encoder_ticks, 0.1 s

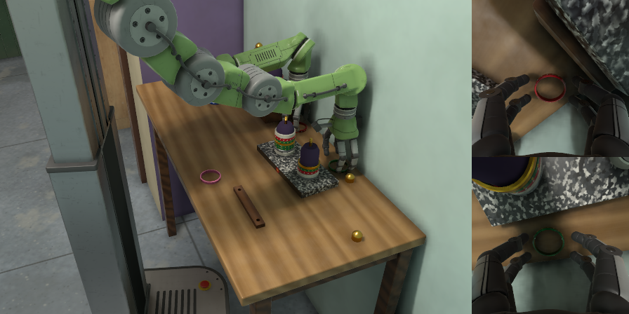R joints -30 37 14 35 148 102 78, 562 79 829, 1 0 -100, -18 98 0, 66, tips 18 -41 147, 18 41 147, -18 42 146, -18 -41 147. L joints 15 -7 39 66 139 121 4, 479 306 827, 2 0 -100, 49 87 1, 66, tips 19 41 146, 18 -41 147, -18 -41 146, -18 40 146. Torso joints 770. Base. Camera 202 -999 1617, 5 82 -58, 100 -7 -2
1709,2464,2203,2448,3733,3212,2934,66,18,-41,147,18,41,147,-18,42,146,-18,-41,147,2222,1973,2493,2804,3625,3428,2089,66,19,41,146,18,-41,147,-18,-41,146,-18,40,146,770,0,0,2048

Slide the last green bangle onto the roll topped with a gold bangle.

1711,2469,2198,2444,3735,3208,2934,67,18,-41,147,18,42,147,-18,42,146,-18,-42,147,2222,1995,2490,2779,3620,3438,2079,67,19,42,146,18,-41,147,-18,-42,146,-18,46,146,770,0,0,2048
